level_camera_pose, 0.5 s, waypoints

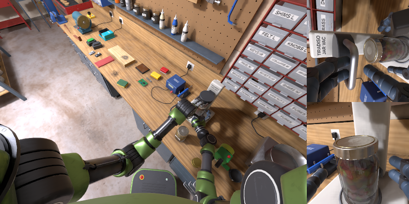R 336 782 441, 35 14 93, 94 0 -35, 96, tips 0 -57 145, 12 56 147, -12 56 147. L 282 666 414, 68 42 60, -31 91 -28, 20, tips 0 18 145, 12 -20 146, -12 -19 147. Camera 919, 0 84 55, 100 0 0
R584696360535514593594500465096t500500500i500500500m500500500 L570666354568542560469591472020t500500500i500500500m500500500

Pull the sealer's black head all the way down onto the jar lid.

R598678342535514593594500465096 L572668355568542560469591472000t500478490i500519493m500520493
